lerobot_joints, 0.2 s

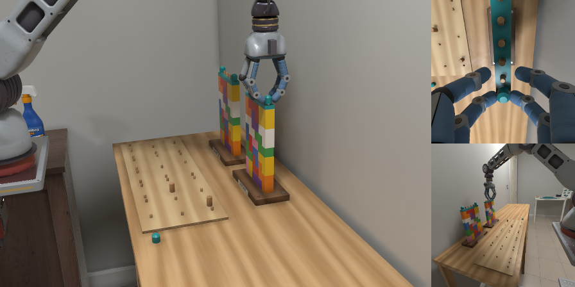R joints 18 39 70 0 71 -18, 896 -209 1102, 1 0 -100, 100 -1 1, 30, tips 19 -23 147, 18 23 146, -18 15 148, -18 -15 147. Torso joints 453. Camera 498 -1220 1386, 24 91 -35, 96 -27 -4
{"j1.pos": 18.4, "j2.pos": 39.0, "j3.pos": 69.8, "j4.pos": 0.3, "j5.pos": 71.0, "j6.pos": -17.9, "grip.pos": 24, "thumb_x.pos": 18.7, "thumb_y.pos": -22.6, "thumb_z.pos": 146.9, "index_x.pos": 18.4, "index_y.pos": 23.2, "index_z.pos": 146.4, "middle_x.pos": -18.4, "middle_y.pos": 15.2, "middle_z.pos": 147.6, "ring_x.pos": -18.4, "ring_y.pos": -15.4, "ring_z.pos": 147.1, "t1.pos": 452.8}

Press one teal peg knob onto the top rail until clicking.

{"j1.pos": 18.4, "j2.pos": 38.9, "j3.pos": 69.6, "j4.pos": 0.3, "j5.pos": 71.3, "j6.pos": -17.9, "grip.pos": 23, "thumb_x.pos": 18.7, "thumb_y.pos": -22.7, "thumb_z.pos": 146.9, "index_x.pos": 18.4, "index_y.pos": 23.3, "index_z.pos": 146.3, "middle_x.pos": -18.4, "middle_y.pos": 10.8, "middle_z.pos": 146.3, "ring_x.pos": -18.4, "ring_y.pos": -11.0, "ring_z.pos": 145.5, "t1.pos": 452.8}
